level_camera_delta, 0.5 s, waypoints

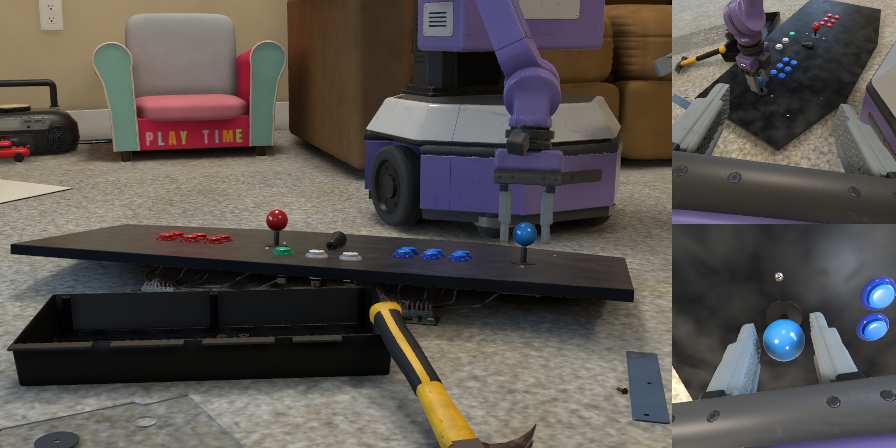R 274 295 1256, -4 99 -13, -98 -1 21, 47. L 566 50 1472, -89 32 -33, -22 33 92, 94. Camera 389, 0 22 98, 100 1 0

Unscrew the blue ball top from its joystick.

R500500500494649481500 L500500500
